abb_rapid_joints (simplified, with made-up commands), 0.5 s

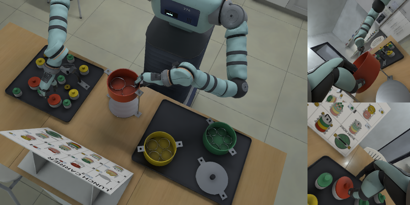R joints 94 71 -87 79 -126 57 -142, 694 -353 78, 0 0 -100, 98 -21 0, 17, tips 13 19 104, 13 60 105, 5 37 62. L joints 62 39 -30 112 86 -65 18, 538 -9 165, 17 -43 -89, -39 80 -46, 0, tips 13 -36 102, 18 -46 104, 2 -47 104. Torso joints 135. Base. Camera 1118 222 1125, -48 -13 -87, -40 91 8
T_ROB_R: MoveAbsJ [94.3,71.0,-86.7,78.6,-125.6,57.0,-141.6], v10, fine, tool0;
T_ROB_R: g_MoveTo 16.9;
T_ROB_R: Set_thumb [12.5,18.7,104.4];
T_ROB_R: Set_index [12.6,59.8,105.3];
T_ROB_R: Set_middle [5.3,36.7,62.5];
T_ROB_L: MoveAbsJ [62.4,39.5,-30.2,111.7,85.6,-65.0,17.7], v10, fine, tool0;
T_ROB_L: g_MoveTo 0.0;
T_ROB_L: Set_thumb [13.3,-35.8,101.8];
T_ROB_L: Set_index [17.9,-45.9,103.8];
T_ROB_L: Set_middle [2.3,-46.9,103.9];
Set_torso [135.4];
Set_base [0.0,0.0,0.0];

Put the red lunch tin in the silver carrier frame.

T_ROB_R: g_MoveTo 16.7;
T_ROB_R: Set_thumb [12.4,18.9,104.6];
T_ROB_R: Set_index [12.5,60.1,105.3];
T_ROB_R: Set_middle [5.3,36.8,62.5];
T_ROB_L: MoveAbsJ [61.4,39.2,-30.3,111.7,84.8,-64.2,16.8], v20, fine, tool0;
T_ROB_L: Set_thumb [15.4,-57.2,90.6];
T_ROB_L: Set_index [16.5,-28.6,94.4];
T_ROB_L: Set_middle [3.8,-36.6,98.1];
Set_base [-0.1,-0.1,0.0];
